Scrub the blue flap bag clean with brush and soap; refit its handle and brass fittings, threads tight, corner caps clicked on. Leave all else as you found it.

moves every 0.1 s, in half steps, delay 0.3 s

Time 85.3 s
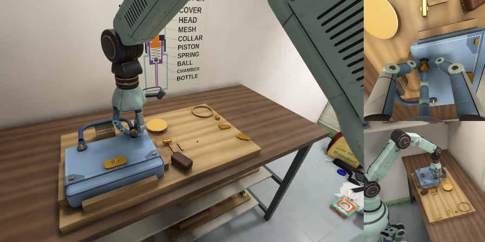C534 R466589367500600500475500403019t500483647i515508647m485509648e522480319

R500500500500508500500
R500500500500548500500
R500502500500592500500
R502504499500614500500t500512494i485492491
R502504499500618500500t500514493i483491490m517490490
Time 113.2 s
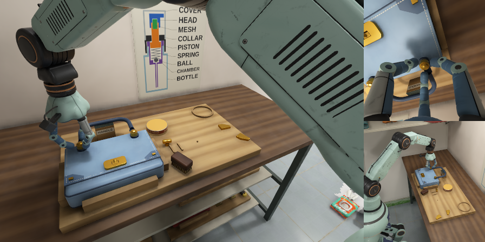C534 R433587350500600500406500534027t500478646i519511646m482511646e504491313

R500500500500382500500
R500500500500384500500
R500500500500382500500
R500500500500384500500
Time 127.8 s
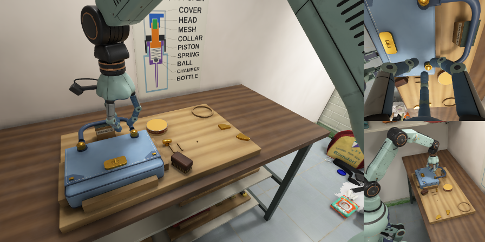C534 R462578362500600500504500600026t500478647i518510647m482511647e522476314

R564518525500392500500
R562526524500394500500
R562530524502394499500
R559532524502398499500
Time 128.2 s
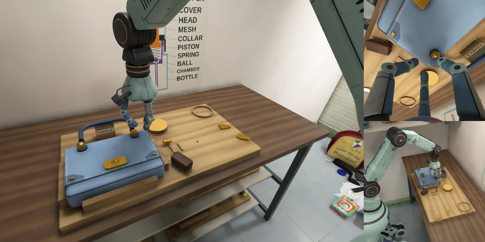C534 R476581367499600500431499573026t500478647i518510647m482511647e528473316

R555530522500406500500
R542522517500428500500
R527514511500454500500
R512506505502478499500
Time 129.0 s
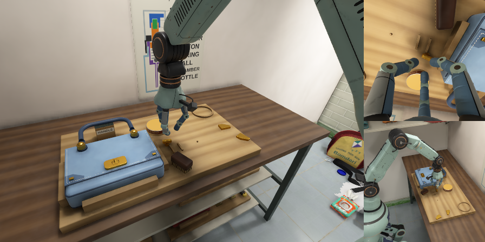C534 R494590375500600500403500474026t500478647i519510647m482511647e534473321

hold
R500502500
R500508500
R499518498500498500500
R499532498
R500544500500498500500
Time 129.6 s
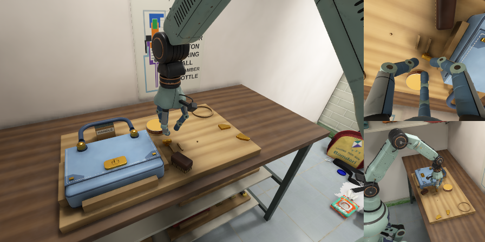C534 R494590374500600500403500474026t500478647i519510647m482511647e534473320

R500542500
R500536500
R500524500
R500514500
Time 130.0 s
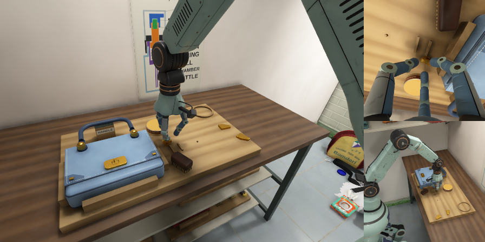C534 R494597374500600500404500473026t500478647i518510647m482511647e532476323

R500506500
hold
hold
hold
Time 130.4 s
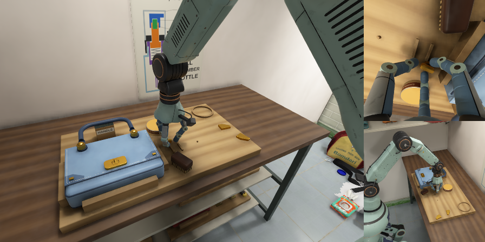C534 R494603374500600500404500473026t500478647i519510647m482511647e531479325

Rt500506500i495497500m504497500
hold
Rt500506500i495497500m505497500
Rt500506500i495497500m505497500
Rt500506500i495497500m505497500
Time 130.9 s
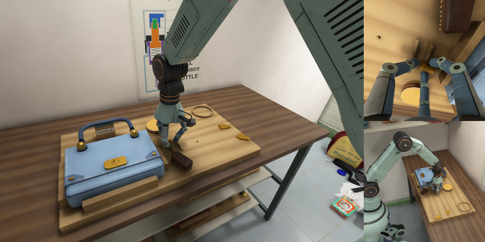C534 R494603374500600500404500473022t500481647i517509647m483510647e531479325

Rt500504500i495497500m505497500
Rt500503498i496498498m504498498
Rt500505497i493496496m507496496
Ri493497495
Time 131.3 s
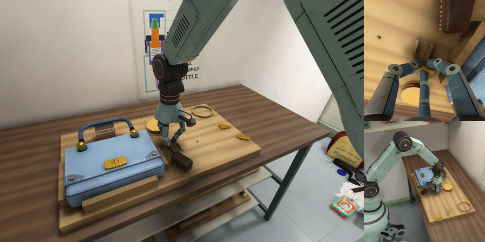C534 R494603374500600500404500473012t500487648i512507648m487507648e531479325

hold
Rm506497496
hold
hold
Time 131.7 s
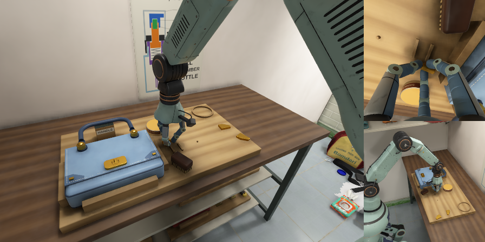C534 R494603374500600500404500473011t500487647i512506647m488507647e531479325

R499490498500496500500
R495476494500490500500
R484454484500472500500
R474434472500452500500
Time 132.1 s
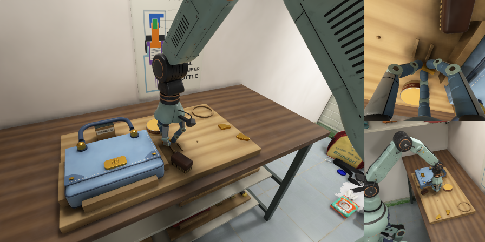C534 R494603374500600500404500472011t500487647i511507646m487507647e531479325

R464424462500434500500
R455422454499418498500
R451438450499412498500
R447454445498404501500i495497498m507497497
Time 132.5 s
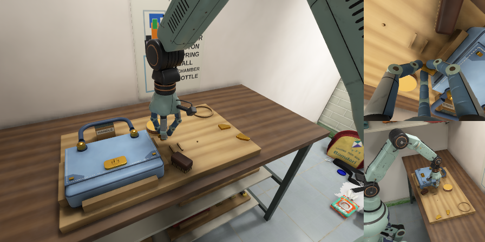C534 R490591370500600501415500448011t500487647i511507646m487507646e532474320

R443472441498398501500
R440486440498398501500
R439494439498396501500
R442496439500396500500
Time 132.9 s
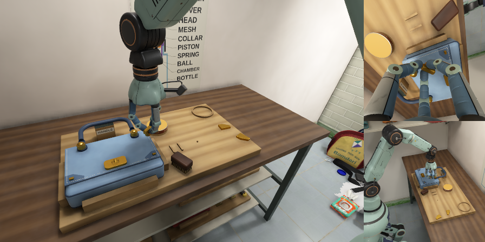C534 R479579358500600500467500406011t500488647i512507647m488507647e533469311

R447496442500402500500
R452498448498412501500
R465502464498438501500t500504498i493497497
R481506480498466501500
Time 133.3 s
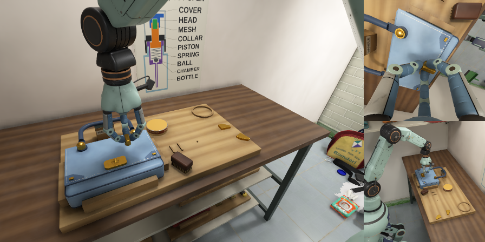C534 R466578345500600501543500410011t500488647i512507647m488507647e528468307

R492504491498486501500
hold
R500500500500500500500
hold
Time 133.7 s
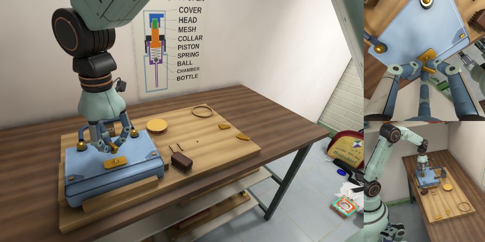C534 R459578338500600500575500434011t500488647i512507647m488507647e525469305

hold
R501506502
R503514500500502500500
R502522499500504500500
R502526499500504500500
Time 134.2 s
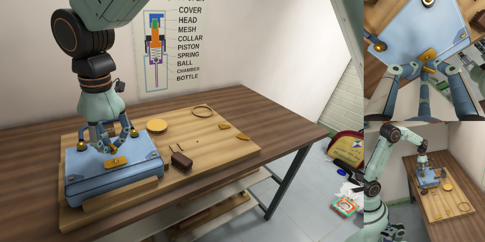C534 R459578338500600500575500434011t500488647i512507647m488507647e524470305

R502526499
R502520499500502500500
R502514499
R502512499
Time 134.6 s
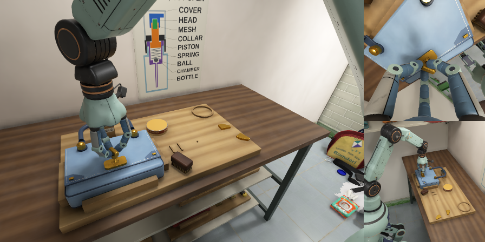C534 R460582338500600500574500433011t500488647i512507647m488507647e523471306

R500510500
hold
hold
R500496500
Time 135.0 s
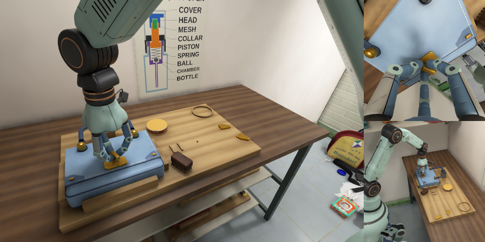C534 R460585338500600500573500432010t500488646i512506647m488507646e522472306

R500484500
R500470500t500502499i493498496
R500460500
R500464500
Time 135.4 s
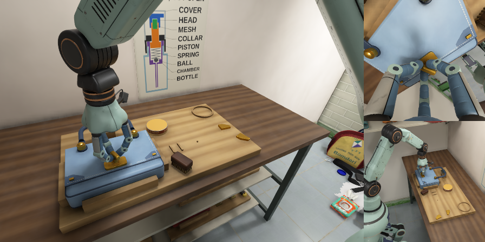C534 R460585338500600500573500432010t500488646i512506647m488507646e522472306

R500472500
R500486500
hold
hold
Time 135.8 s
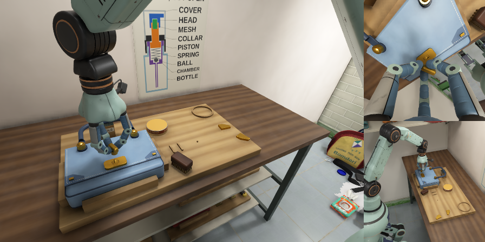C534 R460578338500600500573500432010t500488646i512506646m488507646e525469305

R498506501500496500500
R497514503500492500500
R497522503500490500500
R495526504500486500500
